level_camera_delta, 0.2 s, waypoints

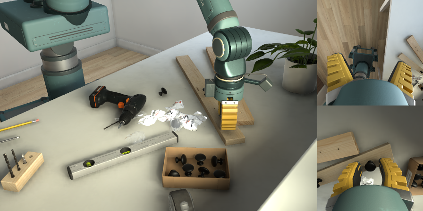R 149 447 681, 0 100 0, -7 0 -100, 40. L -5 164 1475, 0 100 0, 59 0 -81, 87. Camera 1184, -3 51 86, 100 5 0

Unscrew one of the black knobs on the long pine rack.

R500500500500556500499 L500500500500500500501
